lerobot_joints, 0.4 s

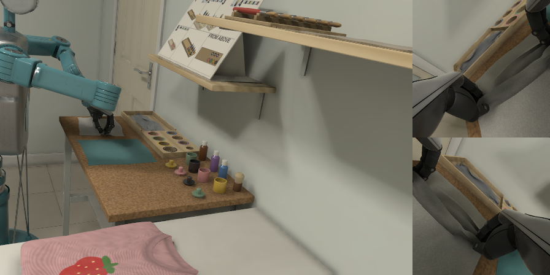R joints 89 25 -99 126 38 -95 105, 439 -57 15, 0 0 -100, 100 -5 0, 0, tips 16 43 123, 21 57 125, 4 58 125. L joints 98 42 -109 131 36 -78 97, 454 132 15, 0 0 -100, -100 5 0, 0, tips 16 -44 122, 21 -57 125, 5 -56 124. Torso joints 238. Base. Camera 28 -1587 563, 49 81 -32, 87 -47 15
{"right_j1.pos": 89.0, "right_j2.pos": 25.0, "right_j3.pos": -99.0, "right_j4.pos": 125.5, "right_j5.pos": 37.7, "right_j6.pos": -95.1, "right_j7.pos": 105.1, "right_grip.pos": 0, "right_thumb_x.pos": 16.0, "right_thumb_y.pos": 42.5, "right_thumb_z.pos": 122.5, "right_index_x.pos": 20.8, "right_index_y.pos": 56.6, "right_index_z.pos": 124.7, "right_middle_x.pos": 3.9, "right_middle_y.pos": 58.1, "right_middle_z.pos": 124.6, "left_j1.pos": 98.0, "left_j2.pos": 41.9, "left_j3.pos": -108.8, "left_j4.pos": 131.1, "left_j5.pos": 36.4, "left_j6.pos": -78.0, "left_j7.pos": 97.4, "left_grip.pos": 0, "left_thumb_x.pos": 16.3, "left_thumb_y.pos": -43.9, "left_thumb_z.pos": 122.0, "left_index_x.pos": 20.5, "left_index_y.pos": -57.5, "left_index_z.pos": 124.7, "left_middle_x.pos": 4.5, "left_middle_y.pos": -56.0, "left_middle_z.pos": 123.7, "t1.pos": 237.6, "forward.pos": 0.0, "left.pos": 0.0, "turn_left.pos": 0.0}

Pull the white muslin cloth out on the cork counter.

{"right_j1.pos": 91.1, "right_j2.pos": 25.5, "right_j3.pos": -96.0, "right_j4.pos": 127.1, "right_j5.pos": 41.3, "right_j6.pos": -96.6, "right_j7.pos": 103.5, "right_grip.pos": 0, "right_thumb_x.pos": 17.0, "right_thumb_y.pos": 52.0, "right_thumb_z.pos": 118.9, "right_index_x.pos": 20.5, "right_index_y.pos": 48.1, "right_index_z.pos": 121.4, "right_middle_x.pos": 4.0, "right_middle_y.pos": 55.0, "right_middle_z.pos": 123.5, "left_j1.pos": 100.5, "left_j2.pos": 42.8, "left_j3.pos": -106.3, "left_j4.pos": 132.7, "left_j5.pos": 41.0, "left_j6.pos": -79.4, "left_j7.pos": 96.0, "left_grip.pos": 0, "left_thumb_x.pos": 16.2, "left_thumb_y.pos": -52.7, "left_thumb_z.pos": 119.1, "left_index_x.pos": 20.3, "left_index_y.pos": -47.9, "left_index_z.pos": 121.7, "left_middle_x.pos": 4.5, "left_middle_y.pos": -55.6, "left_middle_z.pos": 123.1, "t1.pos": 237.7, "forward.pos": 0.0, "left.pos": -0.1, "turn_left.pos": 0.0}
